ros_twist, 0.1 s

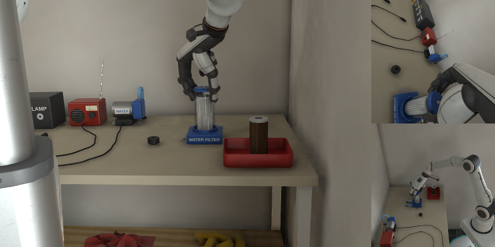R 399 -512 936, 11 -26 -96, 93 37 1, 51, tips 21 31 176, 34 103 178, 9 103 178, -15 61 79, -31 59 72. Camera -600 -132 1131, 92 -30 -25, -32 -95 -4

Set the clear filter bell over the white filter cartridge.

twist: {linear: {x: -0.002, y: -0.001, z: -0.038}, angular: {x: 0.00, y: 0.00, z: 0.00}}
gripper: {position: 0.036}
thumb: {thumb_x: 0.000, thumb_y: 0.000, thumb_z: 0.000}
index: {index_x: 0.000, index_y: 0.000, index_z: 0.000}
middle: {middle_x: 0.000, middle_y: 0.000, middle_z: 0.000}
ring: {ring_x: 0.000, ring_y: 0.000, ring_z: 0.000}
little: {little_x: 0.000, little_y: 0.000, little_z: 0.000}
